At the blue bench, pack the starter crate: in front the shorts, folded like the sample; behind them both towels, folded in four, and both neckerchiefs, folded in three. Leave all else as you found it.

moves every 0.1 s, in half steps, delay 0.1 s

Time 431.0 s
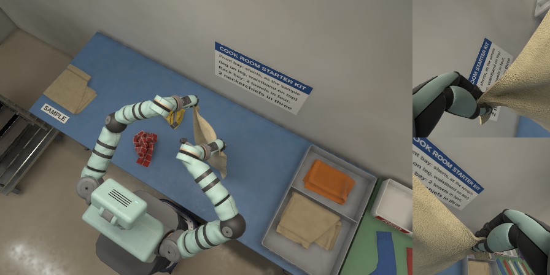C570 R504789343518598510586480547000t509534605i518539604m504544606e514769267 L478789393509596528412521457000t512468605i519457606m504459605e393795375

hold
hold
hold
hold
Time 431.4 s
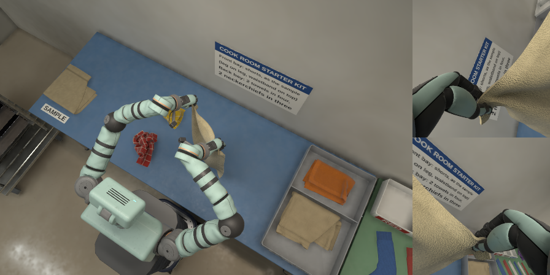C570 R504789344518598509586480547000t509534605i518539604m504544606e514770267 L477789393509596528412521457000t512468605i519457606m504459605e393795375

hold
hold
hold
hold
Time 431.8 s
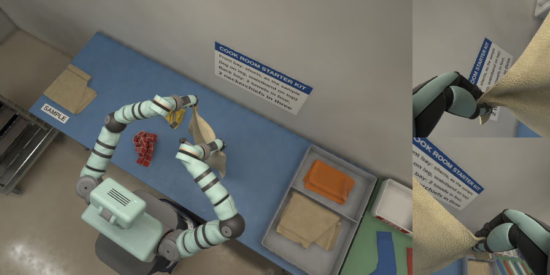C570 R504789344518598509586480547000t509534605i518539604m504544606e514770267 L477789393509596528412521457000t512468605i519457606m504459605e393795375

hold
hold
hold
hold
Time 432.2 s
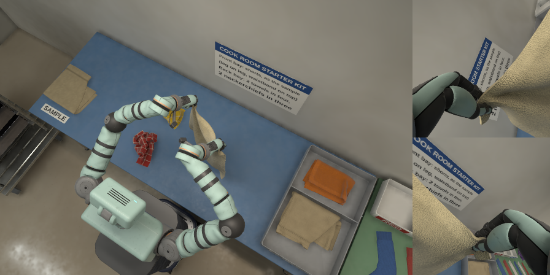C570 R504789344518598509586480547000t509534605i518539604m504544606e514770267 L477789393509596528412521457000t512468605i519457606m504459605e393795375

hold
hold
hold
hold
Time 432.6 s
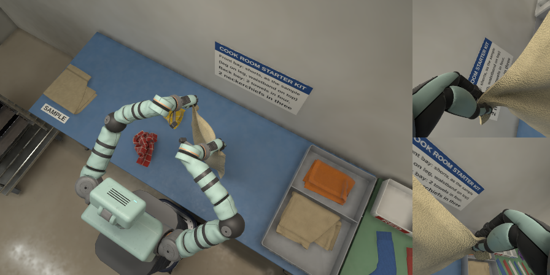C570 R504789344518598509586480547000t509534605i518539604m504544606e514770267 L477789393509596528412521457000t512468605i519457606m504459605e393795375

hold
hold
hold
hold
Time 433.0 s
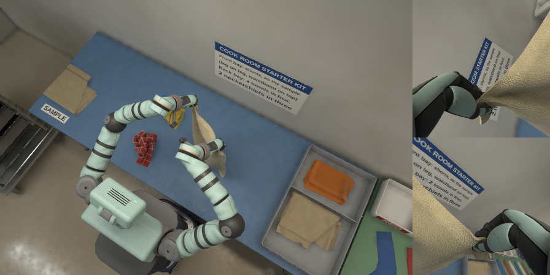C570 R504789344518598509586480547000t509534605i518539604m504544606e514770267 L477789393509596528412521457000t512468605i519457606m504459605e393795375

hold
hold
hold
hold
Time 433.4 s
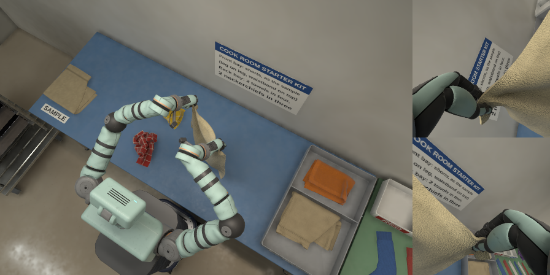C570 R504789344518598509586480547000t509534605i518539604m504544606e514770267 L477789393509596528412521457000t512468605i519457606m504459605e393795375

hold
hold
hold
hold
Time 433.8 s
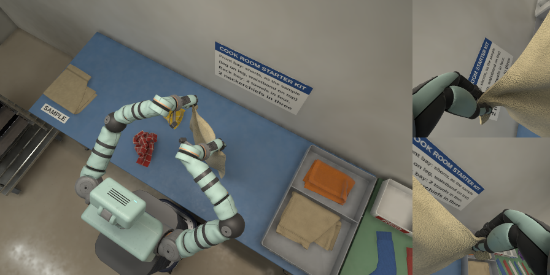C570 R504789344518598509586480547000t509534605i518539604m504544606e514770267 L477789393509596528412521457000t512468605i519457606m504459605e393795375

hold
hold
hold
hold
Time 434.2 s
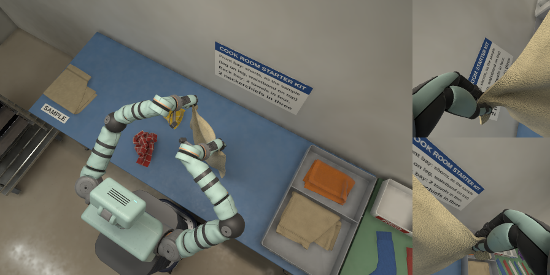C570 R504789344518598509586480547000t509534605i518539604m504544606e514770267 L477789393509596528412521457000t512468605i519457606m504459605e393795375

hold
hold
hold
hold
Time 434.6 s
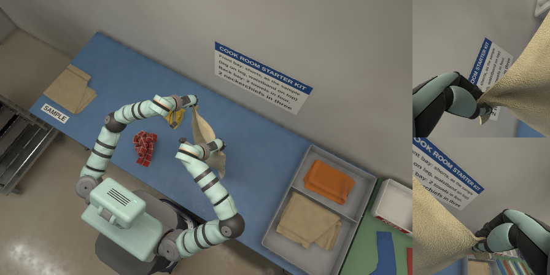C570 R504789344518598509586480547000t509534605i518539604m504544606e514770267 L477789393509596528412521457000t512468605i519457606m504459605e393795375

hold
hold
hold
hold
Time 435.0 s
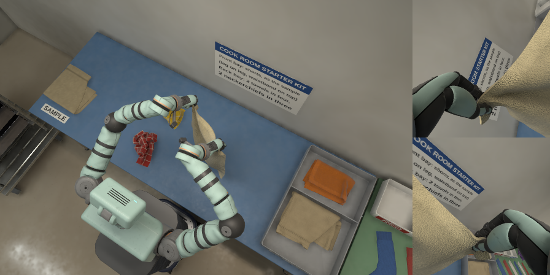C570 R504789344518598509586480547000t509534605i518539604m504544606e514770267 L477789393509596528412521457000t512468605i519457606m504459605e393795375

hold
hold
R476496498 L478498501
R451498500 L455500503498502502500
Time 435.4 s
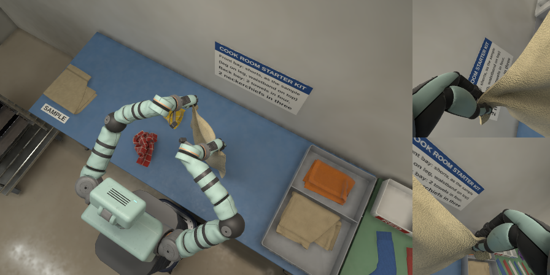C570 R503789344518598509586480547000t509534605i518539604m504544606e513769267 L477789393509596528412521457000t512468605i519457606m504459605e391795376

R428500505500502502500 L436502508
R416504507497502504500 L425502513498502502500
R420506508 L429506513495504503500
R432510508499500504500 L439510513495504503500
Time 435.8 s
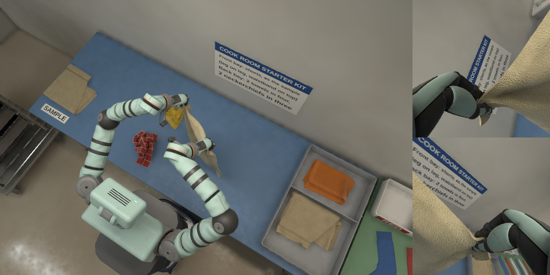C570 R491790345517598509587481546000t509534605i518539604m504544606e506764270 L465790395509596527411520458000t512468605i519457606m504459605e382797380

R446514508499502504500 L454514511497504504500
R459516506499502504500e478496527 L466516509497504504500
R471516504499500504500 L477516506495502503500
R481516503497500504500 L485516506495502503500
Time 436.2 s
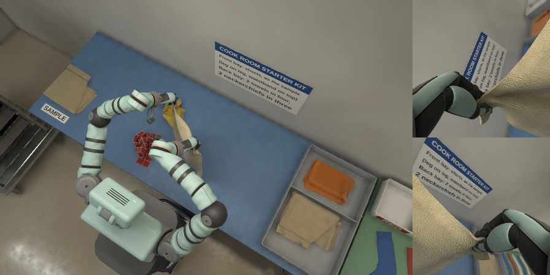C570 R478794347515599508587483545000t509534605i518539604m504544606e499760276 L454794398507597524410517461000t512468605i518457606m504459605e372800383

R494518501497502504500 L493518503497502504500
R504522501 L504522503
R517528505 L517526505500502502500
R529532509 L529532509
